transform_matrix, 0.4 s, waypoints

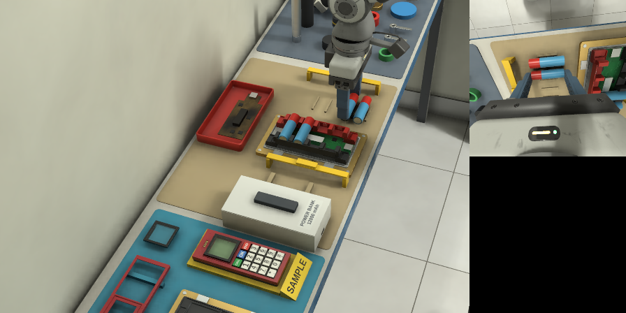R 570 -74 24, -1 1 -100, 10 100 1, 64. Camera 387 948 896, 28 -66 -70, -95 -32 -7
matrix: -0.995 0.095 -0.010 0.570 0.095 0.995 0.006 -0.074 0.010 0.005 -1.000 0.024; gripper: 0.064

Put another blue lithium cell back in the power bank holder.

matrix: -0.995 0.095 -0.009 0.572 0.095 0.995 0.006 -0.067 0.010 0.005 -1.000 0.042; gripper: 0.054
